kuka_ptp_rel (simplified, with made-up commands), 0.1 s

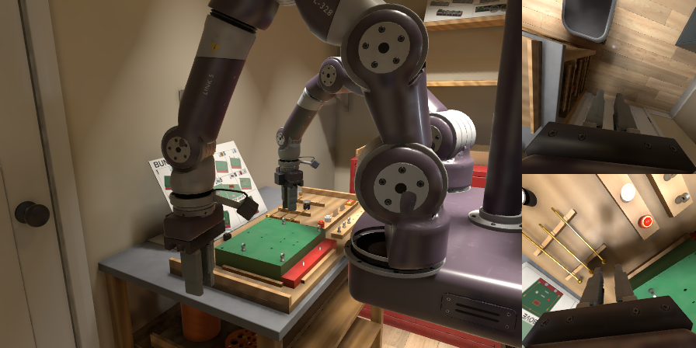R joints 20 48 20 71 0 41 -79, 514 -354 92, 0 0 -100, -86 51 0, 23. L joints 17 9 26 120 0 25 -11, 340 274 179, 0 0 -100, -11 99 0, 20. Torso joints 764. Base. Camera -47 684 494, 52 -82 -24, -84 -54 -3

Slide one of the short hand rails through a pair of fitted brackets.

R: PTP_REL {A1 1.53, A2 2.18, A3 -0.88, A4 -2.29, A5 -0.04, A6 0.98, A7 -9.16}
